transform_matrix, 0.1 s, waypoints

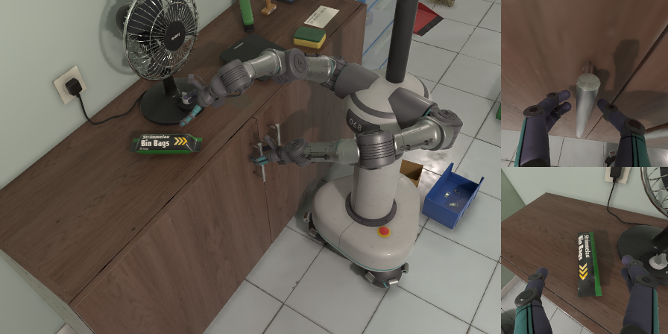R 506 -264 935, 54 -59 -60, -73 -68 0, 81, tips 0 -47 96, 8 45 97, -8 45 97. L 345 -199 683, 21 -84 -50, -97 -24 0, 28, tips 0 20 96, 8 -21 97, -8 -19 97. Camera 937 555 1728, -39 -53 -75, -73 68 -10
right matrix: 0.408 -0.733 0.544 0.506 -0.437 -0.680 -0.589 -0.264 0.802 0.002 -0.597 0.935; gripper: 0.081; thumb: 0.000 -0.047 0.096; index: 0.008 0.045 0.097; middle: -0.008 0.045 0.097
left matrix: 0.122 -0.970 0.208 0.345 -0.484 -0.242 -0.841 -0.199 0.867 0.002 -0.499 0.683; gripper: 0.028; thumb: 0.000 0.020 0.096; index: 0.008 -0.021 0.097; middle: -0.008 -0.019 0.097

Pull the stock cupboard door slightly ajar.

right matrix: 0.406 -0.734 0.544 0.506 -0.438 -0.679 -0.589 -0.264 0.802 0.001 -0.597 0.935; gripper: 0.082; thumb: 0.000 -0.046 0.096; middle: -0.008 0.046 0.097
left matrix: 0.122 -0.971 0.207 0.345 -0.484 -0.241 -0.841 -0.198 0.866 0.003 -0.499 0.683; gripper: 0.012; thumb: 0.000 0.011 0.096; index: 0.008 -0.013 0.097; middle: -0.008 -0.010 0.097
